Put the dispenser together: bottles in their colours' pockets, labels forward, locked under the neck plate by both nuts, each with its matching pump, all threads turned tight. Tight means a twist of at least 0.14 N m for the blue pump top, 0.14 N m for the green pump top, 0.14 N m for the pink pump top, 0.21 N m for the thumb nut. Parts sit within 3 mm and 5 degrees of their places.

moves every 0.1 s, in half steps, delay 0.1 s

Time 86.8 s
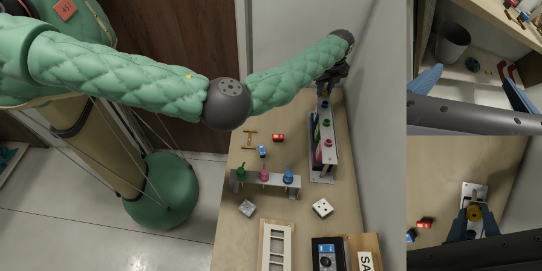C553 R585692419500600500600500510026e493603339 L459737452575544450462467414110e300668485

R497496500500608500500
R497496500500610500500
R497496500500608500500e497514513
R497496500500610500500
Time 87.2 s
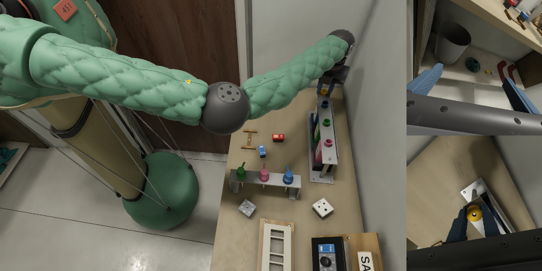C553 R585692419500600500579500438026e491606339 L459737452575544450462467414110e300668485

R497496500500608500500
R497496500500608500500e496516514
R497496500500610500500
R497496500500606500500
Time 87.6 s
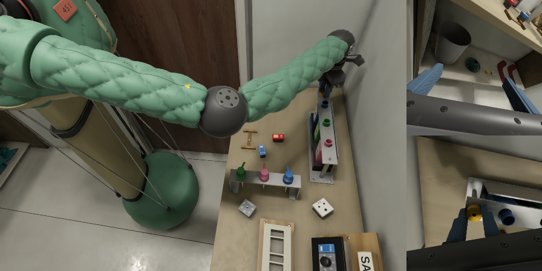C553 R585692419500600500503500400026e490609340 L459737452575544450462467414110e300668485

R497496500500608500500e497518515
R497496500500608500500
R497496500500610500500
R498496501500610500500e497518518
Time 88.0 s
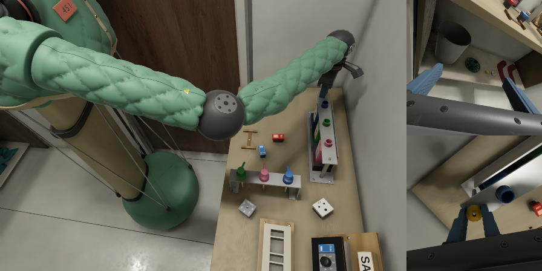C553 R585692419500600500440500420026e489612340 L459737452575544450462467414110e300668485

R497496503498608501500
R497496503498606501500
R498496501500608500500e495518519
R498496501500606500500
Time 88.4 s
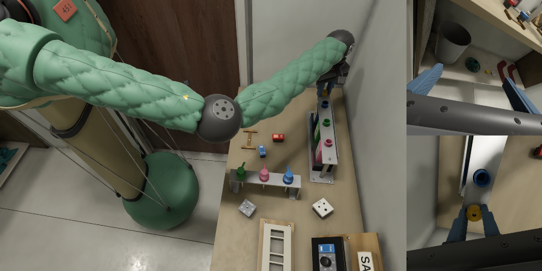C553 R585692419500600500401500485026e487616341 L459737452575544450462467414110e300668485

R498496501500610500500
R498496501500602500500e495518519
R498496501500568500500
hold
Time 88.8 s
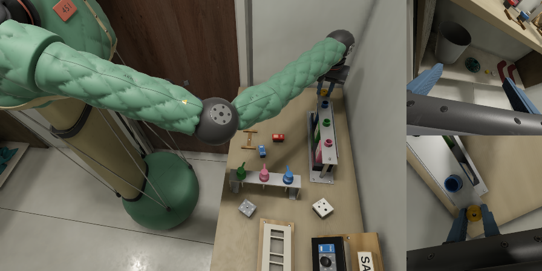C553 R585692419500600500416500555026e485620343 L459737452575544450462467414110e300668485

hold
hold
R498496501500492500513
R498496501500478500500
R498496501500444500500
